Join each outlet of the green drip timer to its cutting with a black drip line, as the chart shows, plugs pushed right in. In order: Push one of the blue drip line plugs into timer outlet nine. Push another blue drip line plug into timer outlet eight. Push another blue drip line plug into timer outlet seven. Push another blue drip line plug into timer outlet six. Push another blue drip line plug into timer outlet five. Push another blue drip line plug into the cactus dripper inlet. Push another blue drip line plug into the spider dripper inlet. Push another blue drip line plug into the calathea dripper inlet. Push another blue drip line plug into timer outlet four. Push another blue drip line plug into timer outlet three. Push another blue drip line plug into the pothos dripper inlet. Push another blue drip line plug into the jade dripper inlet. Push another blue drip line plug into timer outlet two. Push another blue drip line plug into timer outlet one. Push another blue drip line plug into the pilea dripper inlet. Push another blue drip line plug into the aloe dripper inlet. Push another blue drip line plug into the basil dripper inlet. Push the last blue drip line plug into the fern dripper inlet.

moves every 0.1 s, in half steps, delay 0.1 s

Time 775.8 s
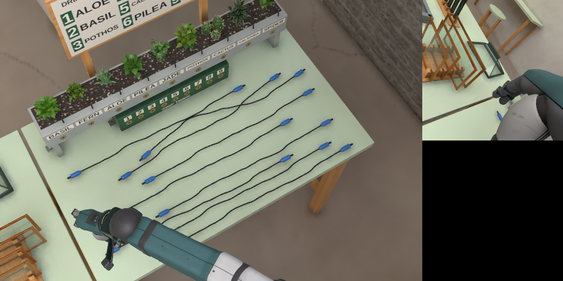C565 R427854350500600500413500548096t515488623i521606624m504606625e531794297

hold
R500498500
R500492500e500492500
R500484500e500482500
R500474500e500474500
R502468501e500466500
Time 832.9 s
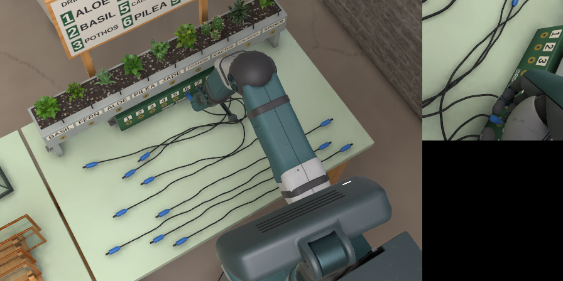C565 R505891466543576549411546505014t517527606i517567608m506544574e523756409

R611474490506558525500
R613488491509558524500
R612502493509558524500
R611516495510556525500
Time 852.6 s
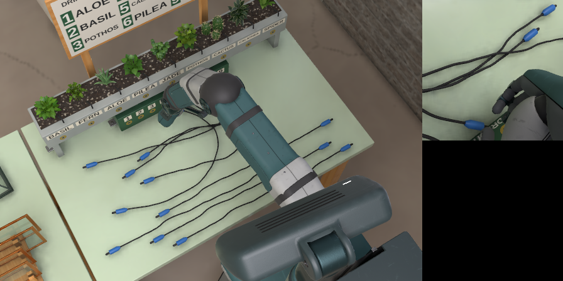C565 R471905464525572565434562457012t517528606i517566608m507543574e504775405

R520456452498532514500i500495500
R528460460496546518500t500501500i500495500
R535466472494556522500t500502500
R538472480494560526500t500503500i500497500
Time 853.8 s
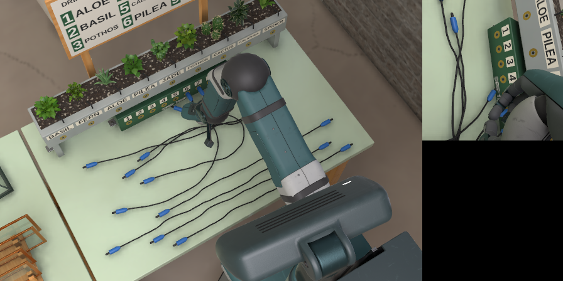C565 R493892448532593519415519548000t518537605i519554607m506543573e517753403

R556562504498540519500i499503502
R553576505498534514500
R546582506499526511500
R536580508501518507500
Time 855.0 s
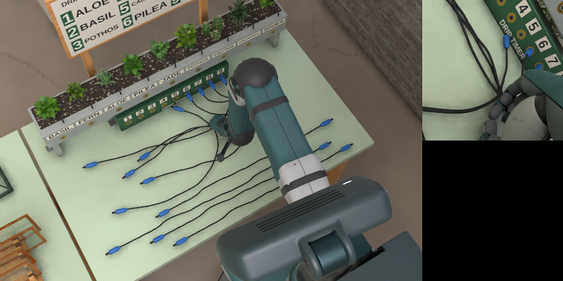C565 R507920448519598506438508578000t518537606i518556608m507543574e522778416

R456500477499492502500
R454500476499492502500
R453500478499490502500
R453500478497490501500
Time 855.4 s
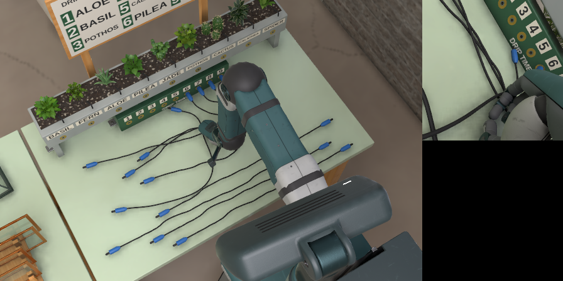C565 R498920444518598506433508574000t518537606i518556608m507543574e516778413

R453500478497490501500
R453500478499490502500
R453500478499490502500
R453500478499490502500
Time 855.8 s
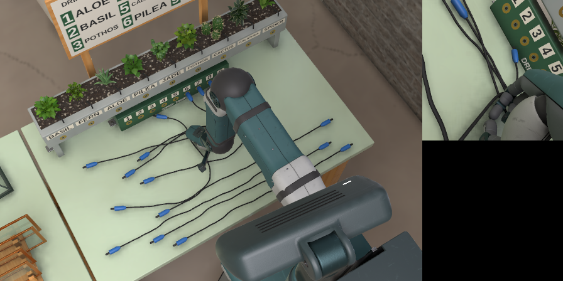C565 R489920439517598506428508569000t518537606i518556608m507543574e509778409

R454500476499490502500
R455500474500490500500
R455500474500490500500
R455500474500488500500
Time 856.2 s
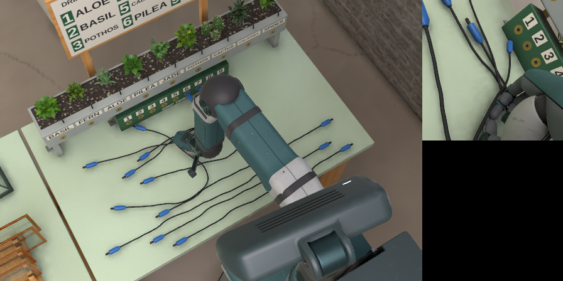C565 R479920435516598507423508563000t518537606i518556608m507543574e504778405

R456500472500488500500
R456500471500490500500
R457500469500490500500
R458500471500490500500
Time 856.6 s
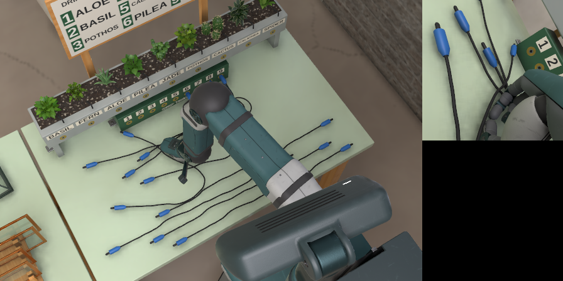C565 R470920430515598508418508557000t518537606i518556608m507543574e498778401

R465500475500490500500
R472500480500492500500
R484500488
hold
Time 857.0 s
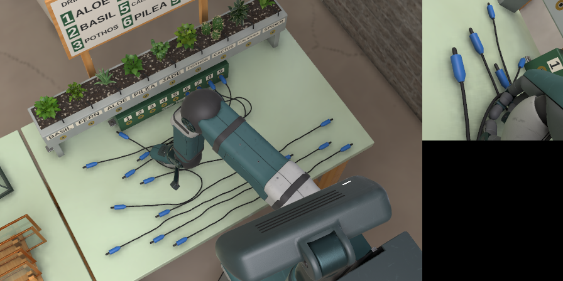C565 R462920424515598510414508550000t518537606i518556608m507543574e494779396

hold
Ri500501499
R500496500t500494500i499507499
R503476504498506504500t500490500i499512499
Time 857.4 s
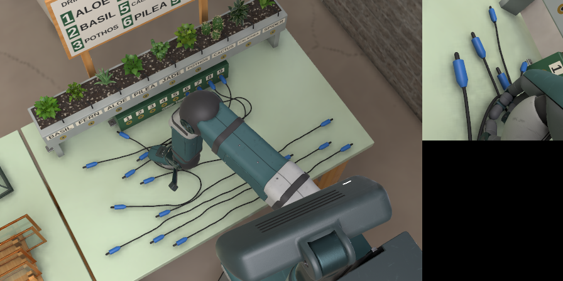C565 R462920424514599509414508550000t518537606i519557608m507543574e493779396

R506452510497514507500i499509500
R504444515494524513500t499494500
R500448520491532520500
R494456522488542525500
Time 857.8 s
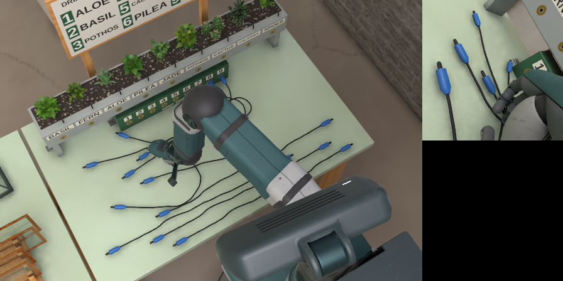C565 R462912426510599506419504558012t518528606i518567607m506543574e496772396

R491462524486548533500
R487470523485548537500
R483476521485548537500
R483484523482546538500
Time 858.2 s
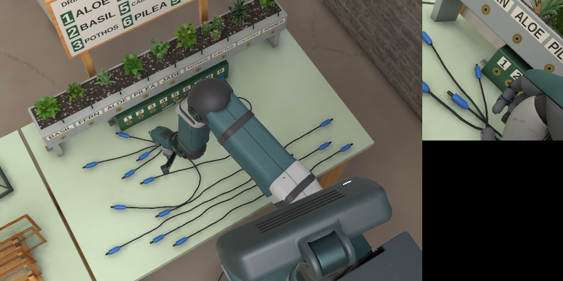C565 R460904430487599497442495581013t517527606i517567607m506543574e498767397

R481490526483546541500
R479498530484542539500
R476508533483538536500
R472526536485532531500
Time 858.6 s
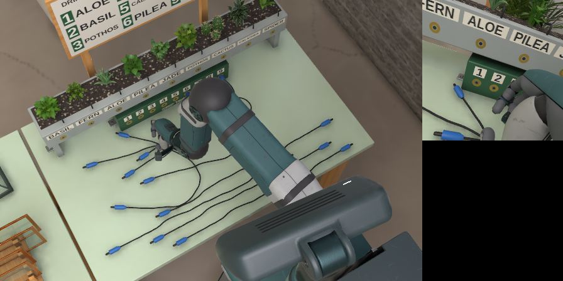C565 R453901436455589494477495597013t517527606i517567607m506543574e499772399

R471540537490524526500
R477546534494516517500
R485542526498510510500
R493526514498504504500
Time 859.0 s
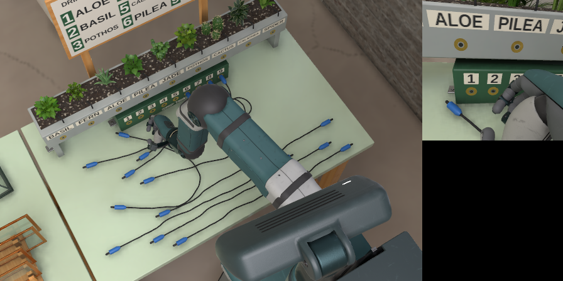C565 R447909443441580496493500600013t517527606i517567607m506543574e498784402

hold
hold
hold
R476520504498498499500t501503500i500497500
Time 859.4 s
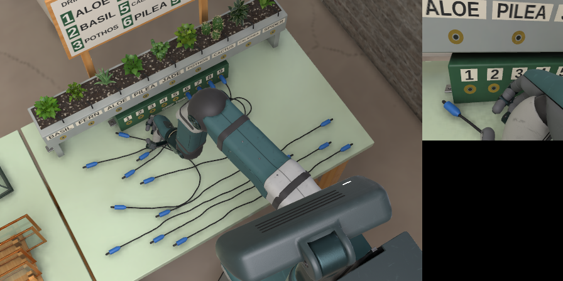C565 R447911444440580496494500600013t517527606i517567607m506543574e498786402

R453540506495496497500t501504499i501497499m500500499
R458544505t500503500i500497500m500501500
R480536504498498499500t500504499i500496499m500500499
R496520503t500500501i500499501m500500501
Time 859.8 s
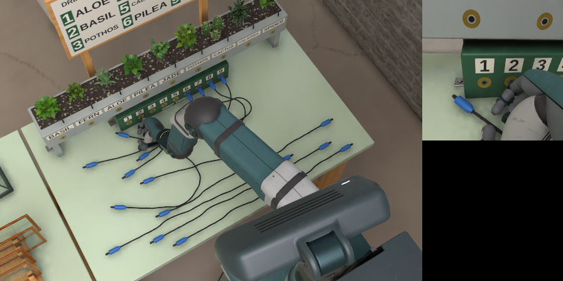C565 R439919445441580493492503600009t517530606i518564607m507544573e496793400

Rt501503499i501496499m500500499
Rt500498501i500501501m500500501
Rt500499501
Rt500503501i500497501
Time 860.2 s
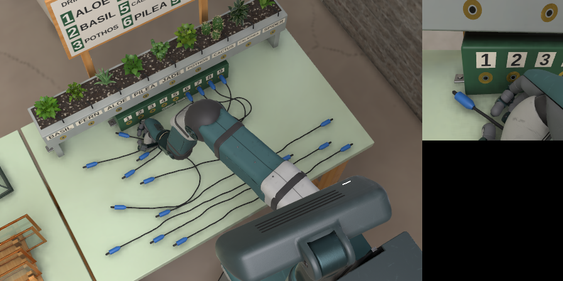C565 R439920445441580492492503600007t518531606i518563607m507543574e495796400

hold
Rt500505499i500495500
Rt500504499i501495500
Ri501495500
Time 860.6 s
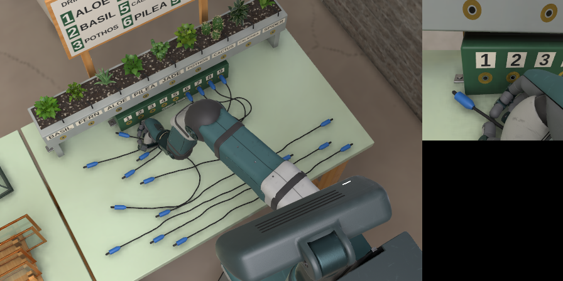C565 R439920445441580493492503600001t518535606i518558608m507543574e495796400

Ri501495500
Rt499502500i500495500
Ri500495499
Rt500503500i501495498
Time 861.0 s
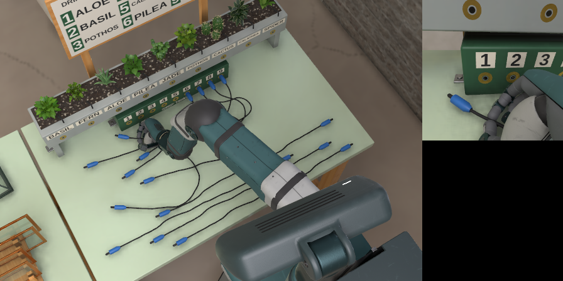C565 R439920445441580493492503600000t518537606i519553609m507543574e495796400

Rt500504500i501495498
Rt500500499i500499499
Rt501506496i501493495m500500499
Rt502513492i503487491m500500497
